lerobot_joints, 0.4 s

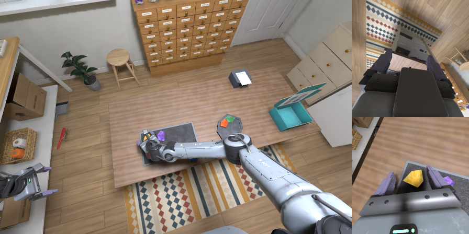R joints 42 8 -97 75 4 -48 -106, 484 115 932, 63 31 -71, 44 -90 0, 83. L joints -17 106 -20 110 -44 3 -142, 337 525 1094, 10 -5 -99, 95 31 8, 94. Torso joints 727. Head -13 66. Camera 218 -14 1757, 40 -9 -91, -23 -97 0
{"right_j1.pos": 41.9, "right_j2.pos": 8.5, "right_j3.pos": -97.0, "right_j4.pos": 74.7, "right_j5.pos": 4.0, "right_j6.pos": -48.2, "right_j7.pos": -105.9, "right_grip.pos": 88, "left_j1.pos": -16.7, "left_j2.pos": 105.8, "left_j3.pos": -20.2, "left_j4.pos": 110.1, "left_j5.pos": -43.9, "left_j6.pos": 3.2, "left_j7.pos": -141.5, "left_grip.pos": 100, "t1.pos": 727.1, "pan.pos": -13.4, "tilt.pos": 66.0}

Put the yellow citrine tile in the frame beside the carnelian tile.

{"right_j1.pos": 41.7, "right_j2.pos": 8.2, "right_j3.pos": -97.2, "right_j4.pos": 74.1, "right_j5.pos": 4.3, "right_j6.pos": -47.9, "right_j7.pos": -105.9, "right_grip.pos": 88, "left_j1.pos": -16.7, "left_j2.pos": 105.8, "left_j3.pos": -20.2, "left_j4.pos": 110.1, "left_j5.pos": -43.8, "left_j6.pos": 3.2, "left_j7.pos": -141.5, "left_grip.pos": 100, "t1.pos": 727.1, "pan.pos": -13.4, "tilt.pos": 66.0}
